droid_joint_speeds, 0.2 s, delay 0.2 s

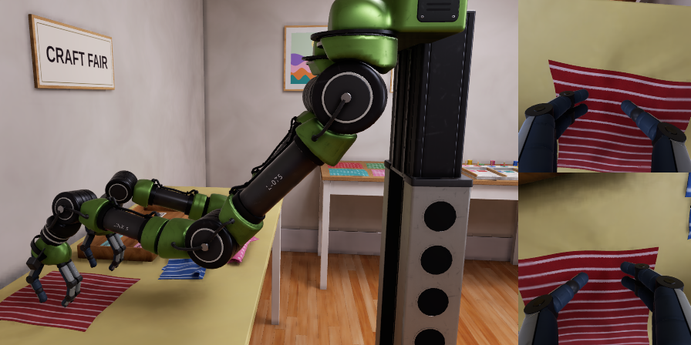R joints -9 30 77 -11 -68 -163, 705 -143 852, -1 0 -100, -99 13 1, 46, tips 0 -32 146, 12 31 147, -12 31 147. L joints -14 37 66 -7 -63 -169, 731 67 852, 0 0 -100, 100 -8 0, 46, tips 0 32 145, 12 -31 147, -12 -31 147. Torso joints 578. Base. Camera 194 970 1326, 6 -98 -18, -100 -6 1

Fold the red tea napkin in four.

[0.01, 0.17, -0.48, -0.03, 0.30, 0.06, 0.63, 0.000, 0.000, 0.000, 0.000, 0.000, 0.000, 0.000, 0.000, 0.000, 0.03, 0.24, -0.62, -0.01, 0.39, 0.02, 0.63, 0.000, 0.000, 0.000, 0.000, 0.000, 0.000, 0.000, 0.000, 0.000, 0.000, 0.000, 0.000, 0.00]
